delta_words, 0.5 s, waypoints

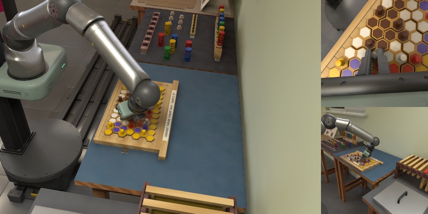R -69 743 783, -29 83 48, 85 0 52, 11. Base. Camera 779, 4 67 74, 100 -6 0

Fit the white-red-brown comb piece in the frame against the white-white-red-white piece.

R right 0 open 15 B500500500
